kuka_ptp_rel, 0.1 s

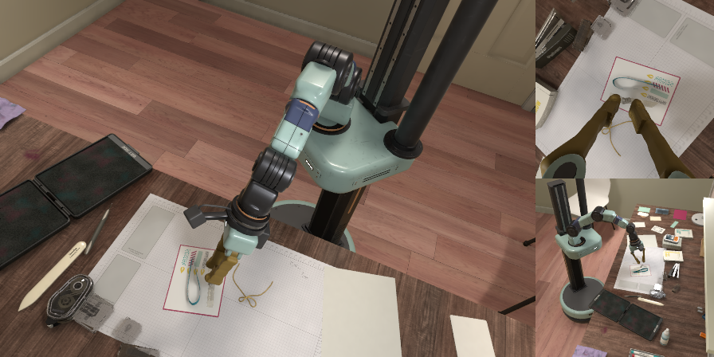R joints -38 44 71 -16 43 77, 444 244 56, 41 8 -91, -43 -86 -27, 16. Torso joints 573. Camera 589 541 700, -38 -52 -76, -88 46 12

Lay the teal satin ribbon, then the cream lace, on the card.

PTP_REL {A1 -0.30, A2 -3.13, A3 1.69, A4 0.26, A5 1.64, A6 0.00}
